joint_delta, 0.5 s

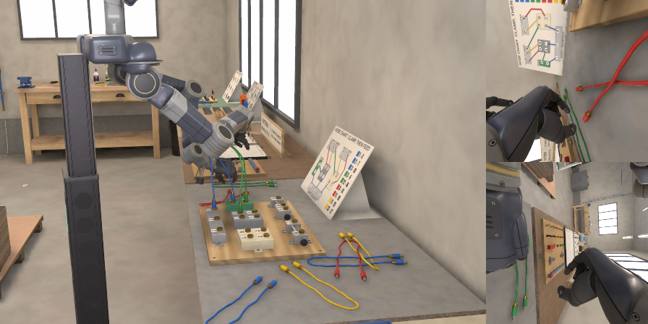R joints 5 51 -63 66 74 -45 -90, 552 155 1039, 57 32 -75, -41 91 8, 14, tips 15 27 124, 15 67 125, 6 43 74, -10 40 66, -21 39 59. L joints 9 67 -137 87 10 -86 85, 471 124 906, 34 62 -71, -91 41 -8, 12, tips 15 -27 124, 15 -66 126, 6 -43 75, -10 -40 66, -21 -39 59. Torso joints 741. Base. Camera -211 -1888 1524, 34 91 -25, 94 -35 -1

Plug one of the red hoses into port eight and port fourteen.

R500500500499500500499501t500500500i500500500m500501500r500500500l500500500 L506479501482479509494499t500500500i500500500m500500500r500500501l500500500 B500500500
